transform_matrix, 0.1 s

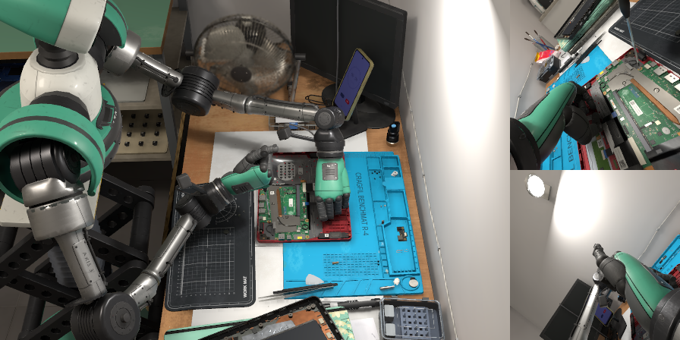R 436 15 226, 41 83 38, 85 -50 17, 0, tips 54 100 77, 23 46 56, 5 45 53, -13 42 46, -29 41 43. L 555 -10 10, 0 1 -100, 6 100 1, 1, tips 18 -35 106, 18 -59 108, 7 -43 74, -10 -40 65, -21 -39 59. Base. Camera 439 -1183 1246, -2 73 -68, 100 -3 -6
right matrix: -0.332 0.848 0.413 0.436 -0.250 -0.501 0.828 0.015 0.910 0.172 0.378 0.226; gripper: 0.000; thumb: 0.054 0.100 0.077; index: 0.023 0.046 0.056; middle: 0.005 0.045 0.053; ring: -0.013 0.042 0.046; little: -0.029 0.041 0.043
left matrix: -0.998 0.058 -0.004 0.555 0.058 0.998 0.012 -0.010 0.005 0.012 -1.000 0.010; gripper: 0.001; thumb: 0.018 -0.035 0.106; index: 0.018 -0.059 0.108; middle: 0.007 -0.043 0.074; ring: -0.010 -0.040 0.065; little: -0.021 -0.039 0.059
base: 0.000 0.000 0.000

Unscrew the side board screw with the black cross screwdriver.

right matrix: -0.331 0.848 0.414 0.437 -0.250 -0.501 0.828 0.015 0.910 0.171 0.378 0.226; thumb: 0.055 0.100 0.077; index: 0.023 0.048 0.055; middle: 0.005 0.047 0.052; ring: -0.013 0.044 0.046; little: -0.029 0.042 0.043
left matrix: -0.998 0.058 -0.008 0.554 0.057 0.998 0.020 -0.009 0.009 0.020 -1.000 0.004; gripper: 0.002; index: 0.017 -0.063 0.111; middle: 0.006 -0.044 0.075; ring: -0.010 -0.040 0.066; little: -0.021 -0.038 0.059
